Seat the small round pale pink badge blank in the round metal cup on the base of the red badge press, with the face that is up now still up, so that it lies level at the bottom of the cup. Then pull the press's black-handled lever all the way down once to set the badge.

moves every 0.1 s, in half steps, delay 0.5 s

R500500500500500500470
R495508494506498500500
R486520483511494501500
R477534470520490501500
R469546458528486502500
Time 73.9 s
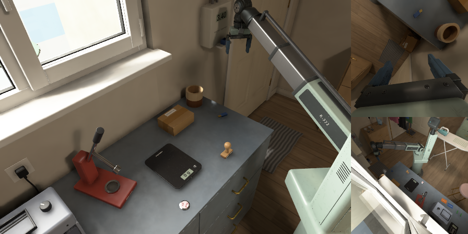C540 R573647550500600500400500497094e584600529

R463552445532482504500
R457552439531480505500
R455548433529476506500
R453544425527474506500
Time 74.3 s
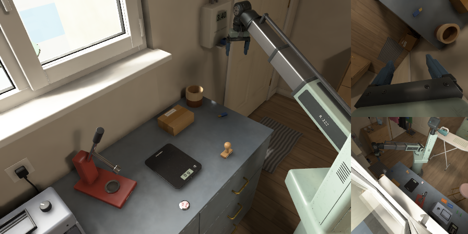C540 R571650547500600505400500494080e583602526

R452538415524472506500
R451532407519468507500
R451524402514466507500
R453516398508464506500
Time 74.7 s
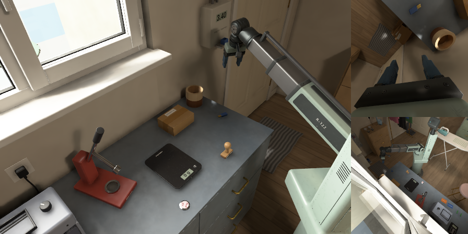C540 R563661536495596527402500481064e580613504

R456506398504466505500
R455500393501464502500
R456496392500462500500
R458492394497462500500
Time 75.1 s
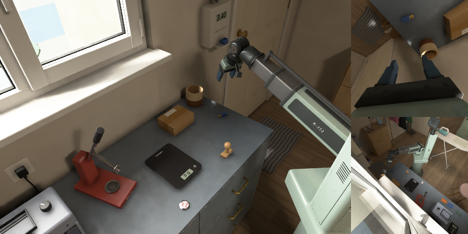C540 R553668518483590540408501460064e578624480

R461490391497464500500
R461490391497464500500
R461492391499462498500
R461492391499462498500
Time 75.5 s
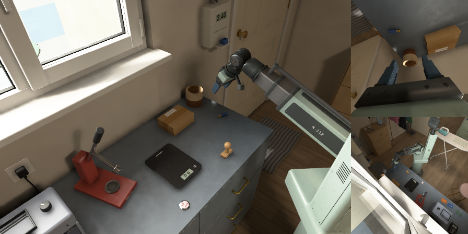C540 R544669496472589537421501438064e577628461

R459496390498462501500
R461498391500462503500
R461502391501462504500
R462504393501464507500
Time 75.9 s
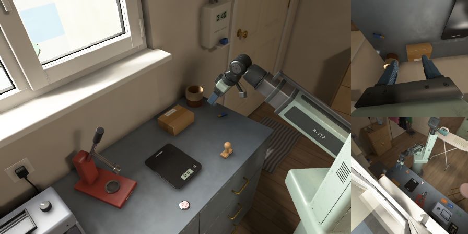C540 R535667473464589527440500420064e575627446

R462508393501464510500
R461510391499462511500
R461514391499462511500
R461516391501462513500
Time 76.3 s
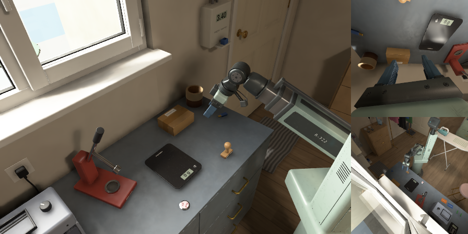C540 R527666450457589517464501407064e572626432

R462518395499464514500
R460522394496464514500
R462526395496464514500
R463530397496466514500
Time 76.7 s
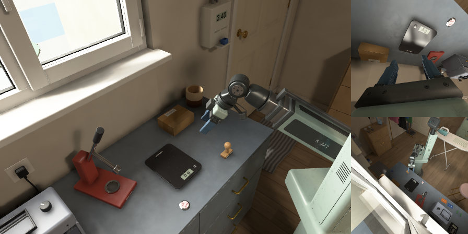C540 R519668427448586505490500400064e570629418

R467534407495468515500
R467536417493472514500
R472536434495476512500
R477538446497482508500
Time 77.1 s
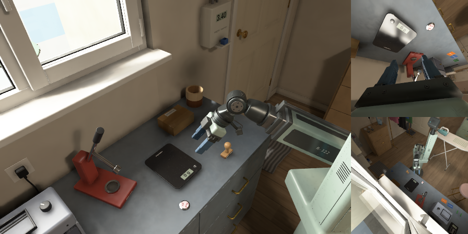C540 R511673405441580490516500401064e568635406

R484538463497488505500
R489534478497492503500
R493524492
R497510497
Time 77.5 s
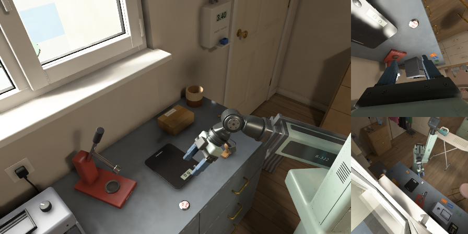C540 R504680386437574475537500407064e564643398

hold
hold
hold
R496528495
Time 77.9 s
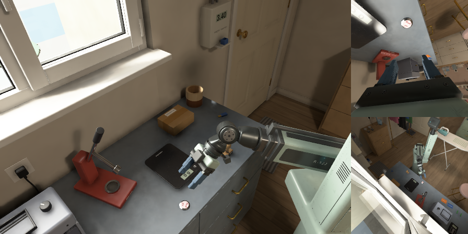C540 R501687379437571468545500411064e561651395

R492558491
R491582487
R491590487
R492590488
R495578491
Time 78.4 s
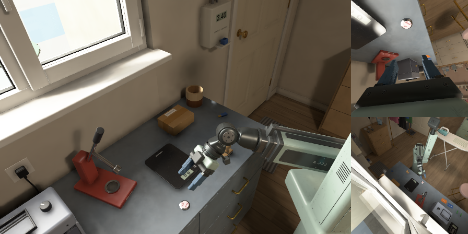C540 R501688379437571468545500411064e561652394

R495568494
R495552497
R495540497
R497526497
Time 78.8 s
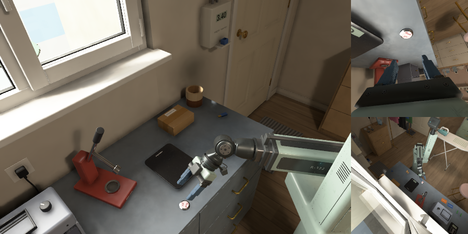C540 R499703377437571468545500411064e560665392

R499516498
hold
hold
hold
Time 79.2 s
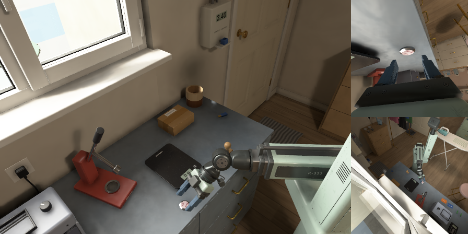C540 R497718375437571468545500411064e558676391

hold
R500500500500500500460
R500500500500500500460
R500500500500500500460
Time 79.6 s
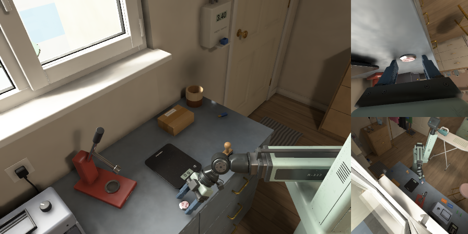C540 R497721375437571468545500411064e558679391

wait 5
R500500500500500500460
R500500500500500500460
R500500500500500500460
R500500500500500500490
R494488500500498500490
R487468501500496500490
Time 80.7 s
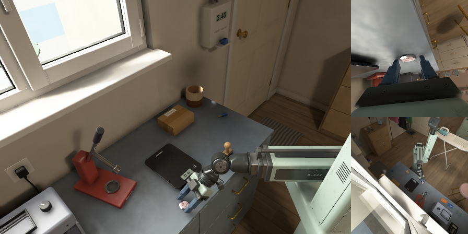C540 R497721375437571468545500411048e558679391

R470450499500494500500
R449438499500488500500
R427436505500484500500
R410438512500480500500
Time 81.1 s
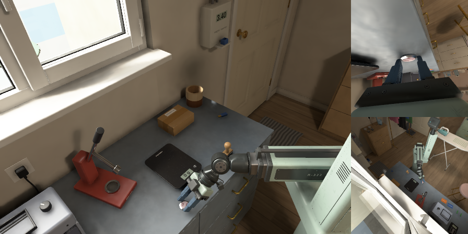C540 R497721375437571468545500411040e558679391

R402450522498478501500
R397464531498478501500
R398478544498478501500
R400492550500480503500
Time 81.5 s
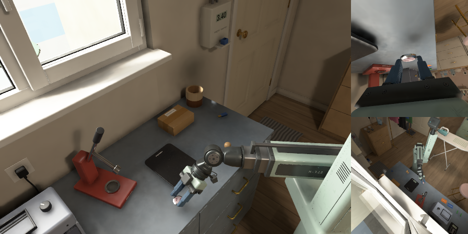C540 R489710375439571464551500414040e551672392

R404504557500480503500
R404510560498480501500
R407510557498482501500
R412510551500484500500
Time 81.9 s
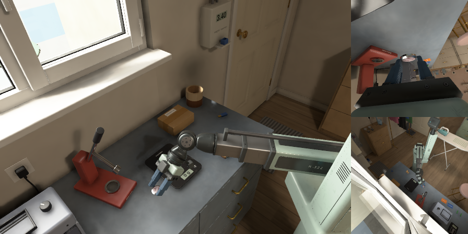C540 R469701380446571455563500423040e528663401

R421508540502486499500
R433504529502488499500
R445500522502490499500
R457496514502492499500
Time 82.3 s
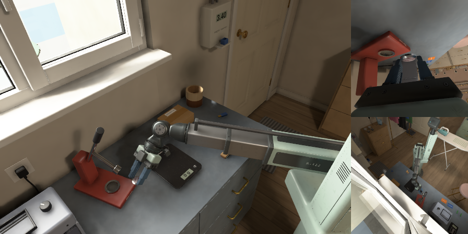C540 R449701392452570447574500433040e504663415

R471496507
R487498503501498502500
hold
R500500500
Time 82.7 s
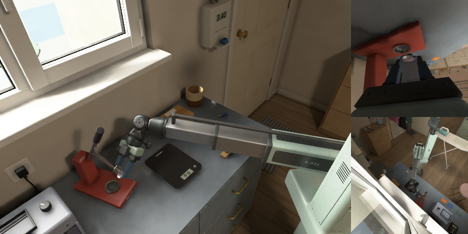C540 R433703400458570443580500440040e483664426

hold
hold
R492514488
R485530476
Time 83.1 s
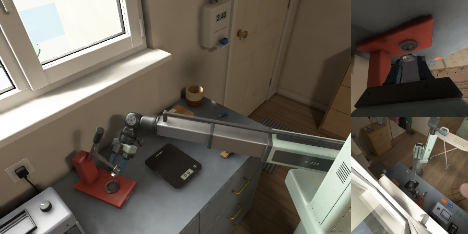C540 R428702401460571442582500443040e475663428

R481538469
R483536472
R486534478
R490532485
R495522491
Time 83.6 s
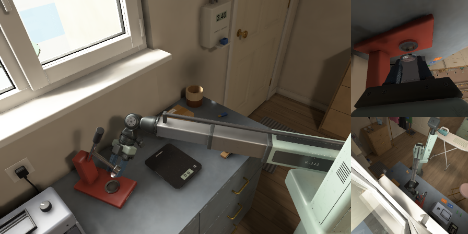C540 R427704400460571442582500443040e475664428

R497516497
R499510498
hold
hold
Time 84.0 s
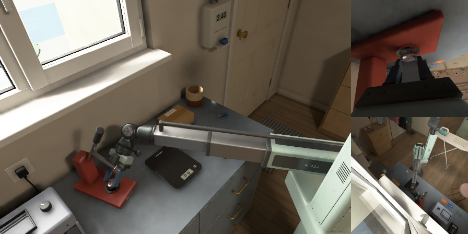C540 R423712394460571442582500443040e471671423

hold
hold
R500500500499500498524
hold
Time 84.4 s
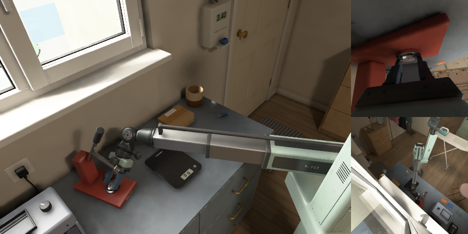C540 R423715393459571442582500443040e471674422

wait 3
R500500500
hold
hold
R504494507503498503500
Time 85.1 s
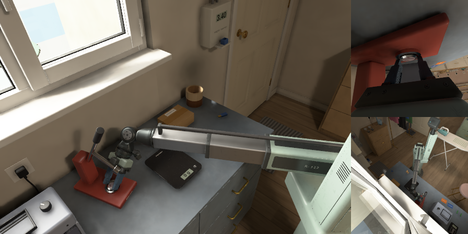C540 R423714393460571442582500443050e470674422

R513484521505494509500
R522474534510488515500
R526468541514484519500
R527456546517480525500
R526442549517480528500
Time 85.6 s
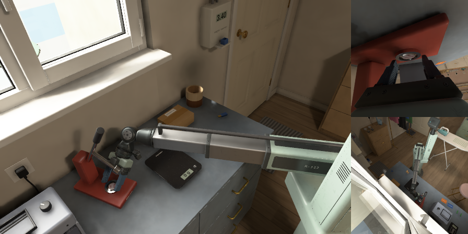C540 R423714394460571442582500443064e470674422

R524424548517482528500
R516406539515486524500
R511392530514490519500
R504390520512494514500
